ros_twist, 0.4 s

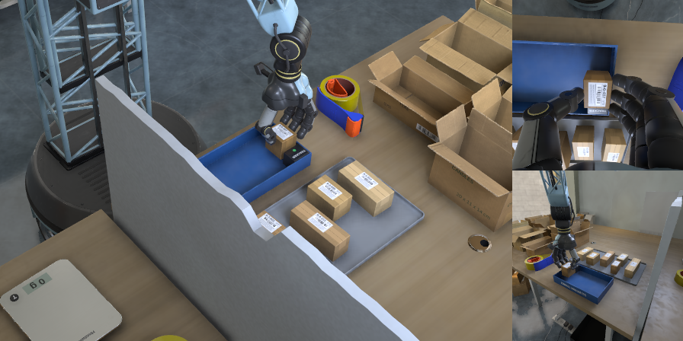R 653 88 81, -1 0 -100, 0 100 0, 44, tips 0 -35 175, 30 32 178, 0 33 178, -30 33 178. Base. Camera 1669 -936 1448, -51 47 -72, 65 76 4

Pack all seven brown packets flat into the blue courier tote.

twist: {linear: {x: 0.006, y: 0.007, z: -0.019}, angular: {x: 0.00, y: 0.00, z: 0.00}}
gripper: {position: 0.030}
thumb: {thumb_x: 0.000, thumb_y: 0.000, thumb_z: 0.000}
index: {index_x: 0.000, index_y: 0.000, index_z: 0.000}
middle: {middle_x: 0.000, middle_y: 0.000, middle_z: 0.000}
ring: {ring_x: 0.000, ring_y: 0.000, ring_z: 0.000}
cmd_vel: {linear: {x: 0.000, y: 0.000}, angular: {z: 0.000}}
